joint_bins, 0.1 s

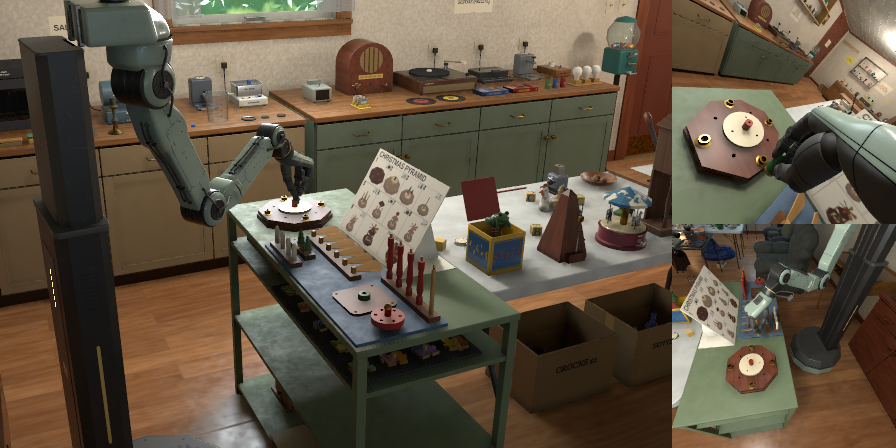R joints -29 21 96 -4 -75 5, 640 316 949, 8 3 -100, 91 40 8, 0, tips 19 46 147, 33 69 151, 8 60 147, -14 52 67. Torso joints 700. Base. Camera -416 -1707 1772, 47 79 -38, 86 -51 1

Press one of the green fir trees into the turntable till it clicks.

123 138 112 122 133 138 0 128 128 128 128 128 128 128 128 128 128 128 128 128 128 128 128
